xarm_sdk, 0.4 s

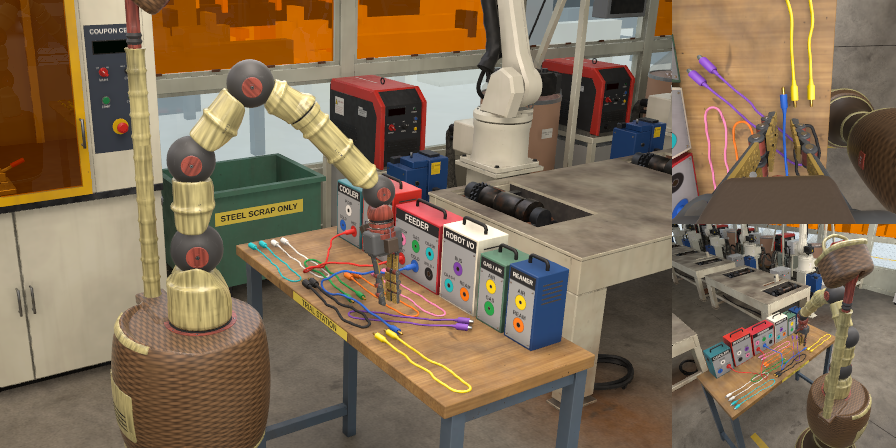R 469 -192 90, 5 -12 -99, -100 -3 -4, 21. Base. Camera -619 -1742 958, 49 81 -34, 86 -51 1
arm.set_servo_cartesian([469.4, -192.0, 90.4, -177.4, -6.8, -88.6])
arm.set_gripper_position(134)
base.move(0.0, 0.0, 0.0)

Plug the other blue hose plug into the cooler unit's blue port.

arm.set_servo_cartesian([473.5, -190.8, 46.0, -177.3, -1.1, -87.3])
arm.set_gripper_position(85)
